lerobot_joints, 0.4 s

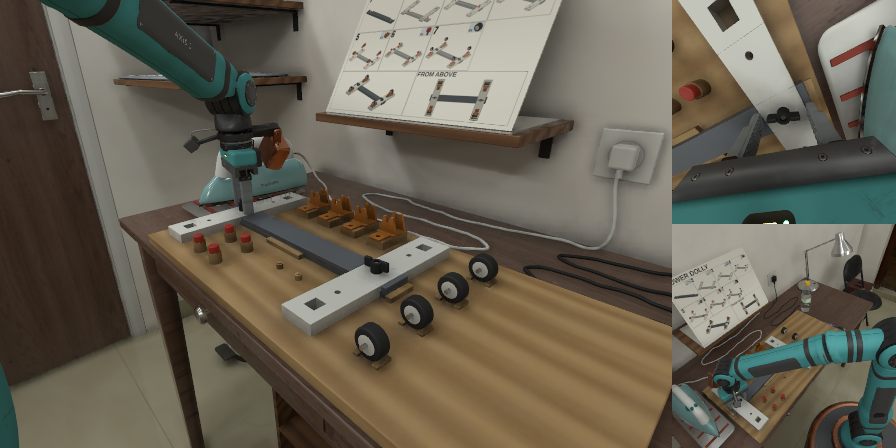R joints -55 3 112 0 64 48, 401 488 811, 0 0 -100, -13 99 0, 60. Camera 315 -322 1084, 32 87 -38, 94 -35 -2
{"j1.pos": -55.1, "j2.pos": 3.0, "j3.pos": 112.4, "j4.pos": -0.1, "j5.pos": 64.3, "j6.pos": 47.5, "grip.pos": 55}

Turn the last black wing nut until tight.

{"j1.pos": -55.2, "j2.pos": 3.0, "j3.pos": 112.4, "j4.pos": -0.1, "j5.pos": 64.4, "j6.pos": 53.5, "grip.pos": 55}
